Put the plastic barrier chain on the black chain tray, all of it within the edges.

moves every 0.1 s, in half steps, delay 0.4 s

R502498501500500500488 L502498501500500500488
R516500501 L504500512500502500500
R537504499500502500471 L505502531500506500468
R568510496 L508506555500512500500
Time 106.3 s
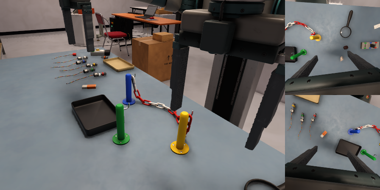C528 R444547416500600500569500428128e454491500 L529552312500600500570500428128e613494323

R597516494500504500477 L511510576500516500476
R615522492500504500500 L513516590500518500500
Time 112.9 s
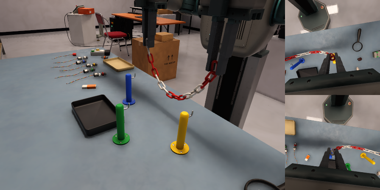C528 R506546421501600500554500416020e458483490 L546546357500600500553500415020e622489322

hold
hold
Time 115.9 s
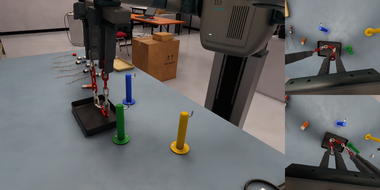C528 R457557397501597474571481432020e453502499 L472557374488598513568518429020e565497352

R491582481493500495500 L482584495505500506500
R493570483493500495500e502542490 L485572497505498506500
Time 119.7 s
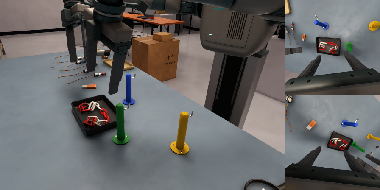C528 R445557409508594466570471435100e452506515 L472556366480596520566528431100e570501346

hold
hold
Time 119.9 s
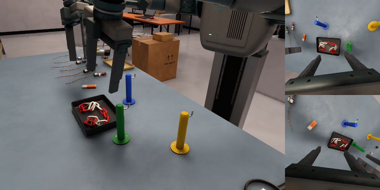C528 R445556409509594467570471435100e452506515 L472556366480596520566528431100e570501346

L506498499
hold
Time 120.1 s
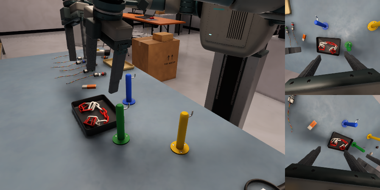C528 R445556409509594467570471435100e452506515 L472556366480596520566528431100e570501346

hold
hold
L503498500
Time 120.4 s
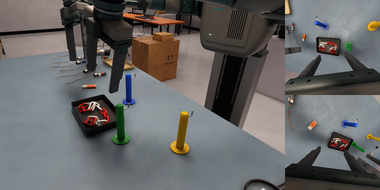C528 R445556409509594467570471435100e452506515 L472556366480596520566528431100e571501346

hold
hold
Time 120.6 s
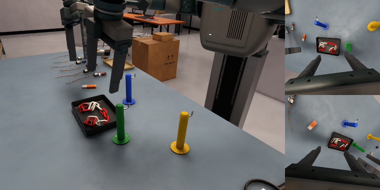C528 R445556409509594467570471435100e452506515 L472556366480596520566528431100e571501345

hold
hold
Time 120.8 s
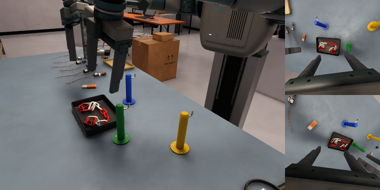C528 R445556409509594467570471435100e452506515 L472556366480596520566528431100e571501345

hold
hold
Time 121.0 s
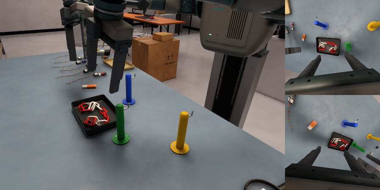C528 R445556409509594467570471435100e452506515 L472556366480596520566528431100e571501346

hold
hold
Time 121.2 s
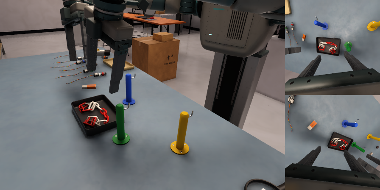C528 R445556409509594467570471435100e452506515 L472556366480596520566528431100e571501346

hold
hold
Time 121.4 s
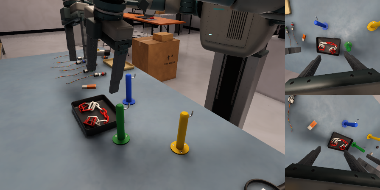C528 R445556409509594467570471435100e452506515 L472556366480596520566528431100e571501346

done
